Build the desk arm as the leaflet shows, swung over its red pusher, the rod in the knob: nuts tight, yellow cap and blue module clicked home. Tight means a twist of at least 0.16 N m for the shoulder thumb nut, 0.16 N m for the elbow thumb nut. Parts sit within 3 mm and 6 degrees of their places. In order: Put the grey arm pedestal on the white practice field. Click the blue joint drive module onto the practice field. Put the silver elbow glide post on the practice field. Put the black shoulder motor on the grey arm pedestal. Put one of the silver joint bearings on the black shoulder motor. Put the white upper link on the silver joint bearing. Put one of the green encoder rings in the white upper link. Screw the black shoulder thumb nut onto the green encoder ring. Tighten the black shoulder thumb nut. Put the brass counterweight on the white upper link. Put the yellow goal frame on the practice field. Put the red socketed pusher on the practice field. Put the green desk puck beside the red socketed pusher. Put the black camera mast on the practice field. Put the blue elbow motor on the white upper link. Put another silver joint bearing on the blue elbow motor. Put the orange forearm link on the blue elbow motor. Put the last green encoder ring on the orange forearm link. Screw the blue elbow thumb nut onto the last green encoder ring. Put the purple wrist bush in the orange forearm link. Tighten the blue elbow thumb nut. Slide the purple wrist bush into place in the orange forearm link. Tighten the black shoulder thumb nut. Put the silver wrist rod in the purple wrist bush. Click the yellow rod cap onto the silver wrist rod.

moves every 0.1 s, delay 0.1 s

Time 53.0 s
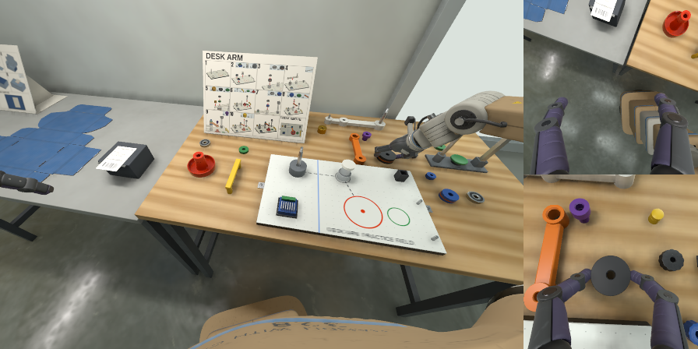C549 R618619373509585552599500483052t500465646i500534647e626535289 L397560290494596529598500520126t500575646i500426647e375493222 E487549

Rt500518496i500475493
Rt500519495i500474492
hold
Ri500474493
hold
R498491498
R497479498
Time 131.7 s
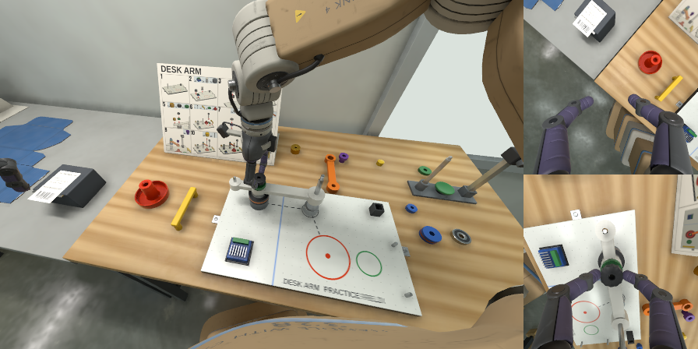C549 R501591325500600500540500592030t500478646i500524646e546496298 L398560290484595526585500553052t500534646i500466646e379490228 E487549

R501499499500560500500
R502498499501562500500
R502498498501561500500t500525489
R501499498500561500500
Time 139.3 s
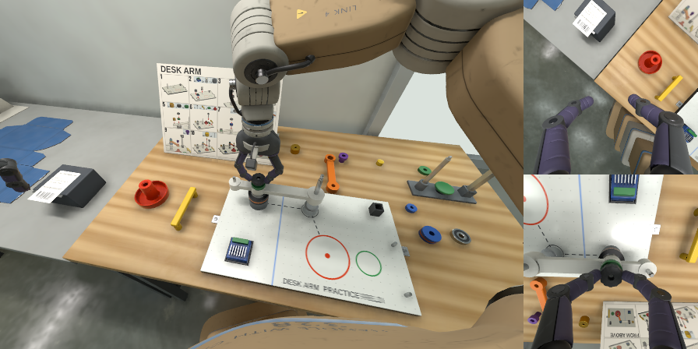C549 R501592325500600499405500530028t500478645i500523646e550506305 L397560291484595525585500553052t500534646i500466646e379490228 E487549

R499499500501558501500t500521491i500471487
R500498500500538501500t500508498i500489497
R500498500500510501500t500499500i500501500
R500499499500478500500t500497500i500503500
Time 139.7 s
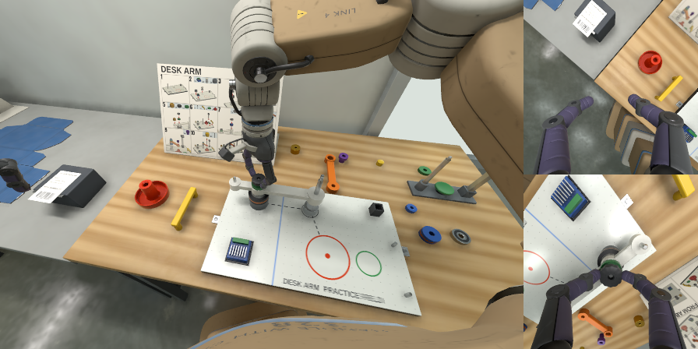C549 R501592325499600500444500583029t500477646i500523646e550508306 L397560291484595525585500553052t500534646i500466646e379490228 E487549

R501499499501453500500t500496499i500505500e496490494
R501499499500442500500t500494500i500507500
R501498499500438500500t500494500
R501498500500438501500t500496500i500503500
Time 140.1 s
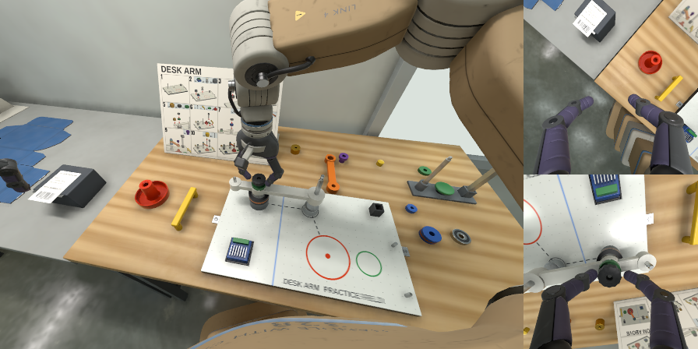C549 R501592325500600500405500531041t500471646i500528646e549505304 L398560290484595525585500553052t500534646i500466646e379490228 E487549

R502499499500439501500t500499500e495488491
R502499499500439500500
R501498499500438500500
R501498499500439500500
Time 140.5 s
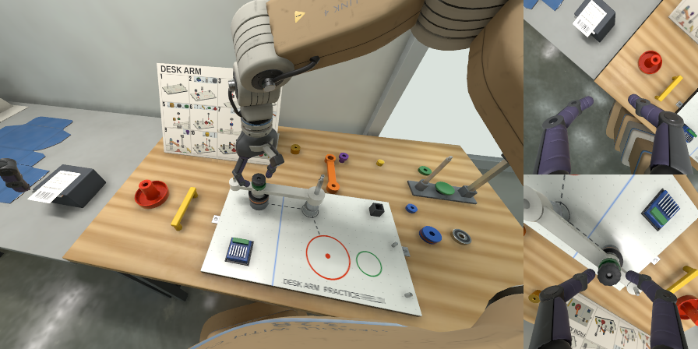C549 R501592325500600499417500445045t500469646i500530646e548500301 L398560290484595525585500553052t500534646i500466646e379490228 E487549

R502499499500440500500e496498497
R502499499500439500500e498501500
R501499499500439501500e498502501
R501499499500438500500e498501500
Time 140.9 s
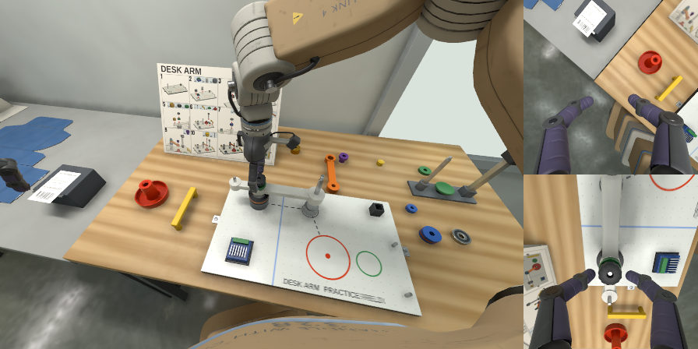C549 R501592325501600499490499400045t500469646i500530646e547498299 L398560291484595525585500553052t500534646i500466646e380490228 E487549

R501499499500440500500e498502500
R501499499500439500500
R501499499500440500500e498500499
R502498499500439500500e500502502
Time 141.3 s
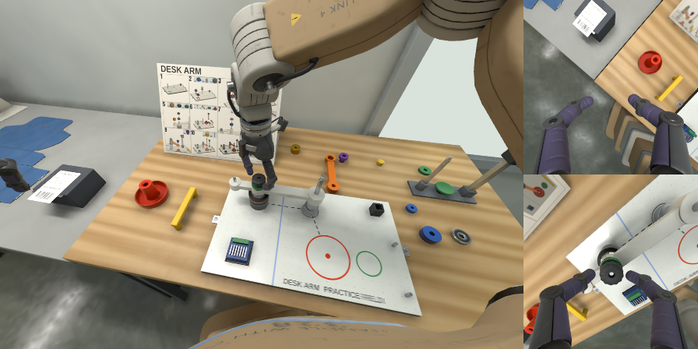C549 R501592325501600500578499437045t500469646i500530646e546497298 L398560290484595525585500553052t500534646i500466646e380490228 E487549

R502499499500438501500e501502502
R501499499500439501500e500501500
R501499499500438500500e499500499
R501498499500439500500e499501500
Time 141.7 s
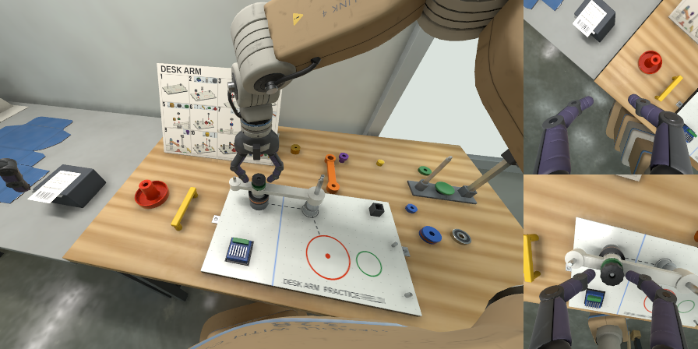C549 R501592325501600500599500510045t500469646i500530646e546498298 L398560290484595525585500553052t500534646i500466646e379490228 E487549

R501498499500438500500t500504500i500496500e500502501
R502499499500439501500e500501501
R502499499500442501500t500504500i500496500e500500500
R501499499500463500500t500504500i500496500
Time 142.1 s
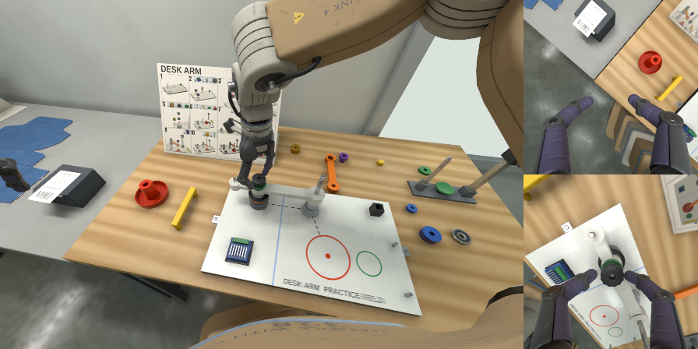C549 R501592325500600500554500584038t500472646i500527646e547497298 L398560290484595525585500553052t500534646i500466646e380490228 E487549

R501499499t500504500i500496500
Rt500504500i500499500
Rt500504500i500501500
R501499499500504501500t500501500
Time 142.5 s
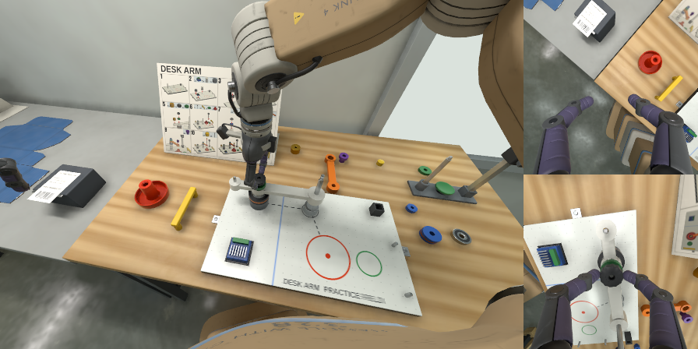C549 R501592325500600500535500594033t500476646i500526646e546497298 L398560290484595525585500553052t500534646i500466646e380490228 E487549

R501499499500524500500t500509497i500484495
R502499499500547500500t500519492i500469488
R501499499500559500500t500527487i500460480
R501499499500562500500t500525488i500461481
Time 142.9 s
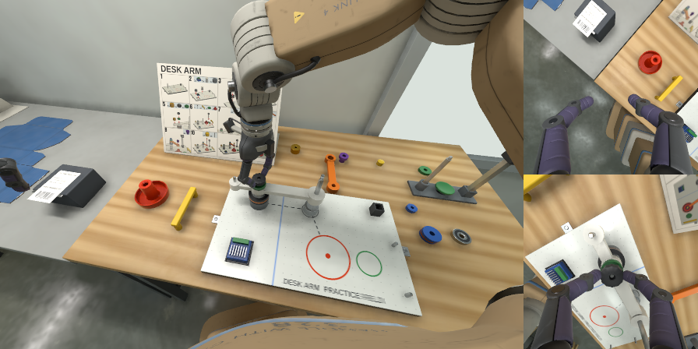C549 R501592325500600500573500569029t500479645i500524646e547499299 L398560290484595525585500553052t500534646i500466646e380490228 E487549

R501498498501560500500t500526488
R501498498501560500500t500525489i500461481
R501498498500562500500
R501498497499561500500
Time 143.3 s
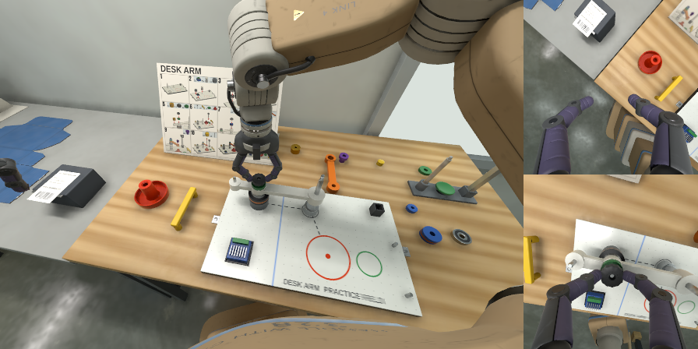C549 R501592325501600501599499487028t500479645i500524646e549503303 L398560290484595525585500553052t500534646i500466646e379490228 E487549

R501498497500560500500e498506503
R500498497500561500500e498501500
R500498496500561500500e498501500
R499499497500561501500e498502500
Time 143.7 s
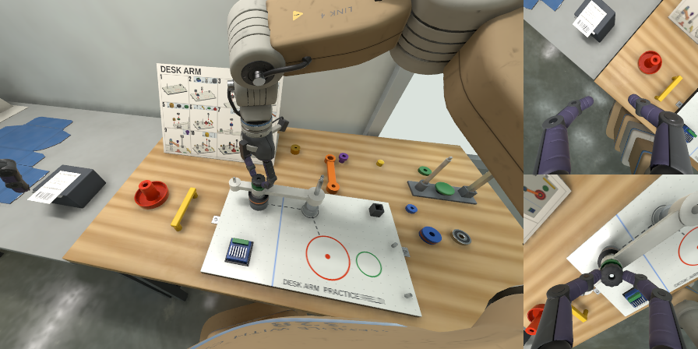C549 R501592325501600500554499416028t500479645i500524646e549506304 L398560290484595526585500553052t500534646i500466646e379490228 E487549

R499499497500562501500e498502500
R499498497500560500500e498502500
R498498497500561500500e498501500
R498499498500560501500e498500500
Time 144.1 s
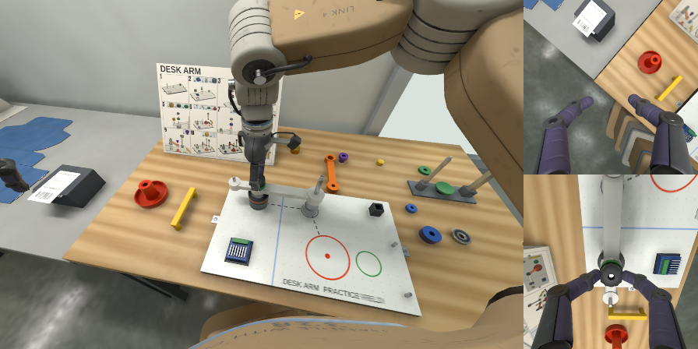C549 R501592325501600500468500405028t500478645i500523646e549507305 L397560290484595526585500553052t500534646i500466646e379490228 E487549

R498499498500560501500e499501500
R498498498500561501500e499502500
R498499499500561501500e499502500
R498499499500559501500e499502501
